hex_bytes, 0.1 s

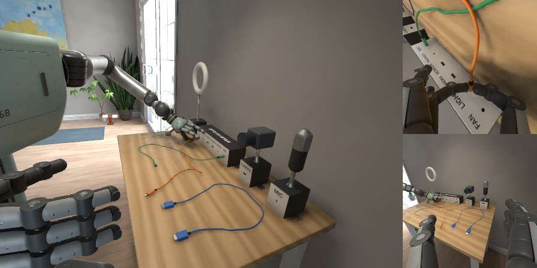R -144 152 195, 64 7 77, 77 -4 -63, 126, tips 0 -75 145, 23 74 147, 0 74 147, -23 74 147. L -10 389 936, 77 58 -26, -31 70 65, 5, tips 0 14 129, 23 -77 145, 0 -9 131, -23 -78 146. Base. Camera 426, 2 35 93, 100 -6 0

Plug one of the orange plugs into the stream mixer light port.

800800800800800800000800800800800800800800800800800800800800800800800800800FFF800800800800800800800800800800800800800800800
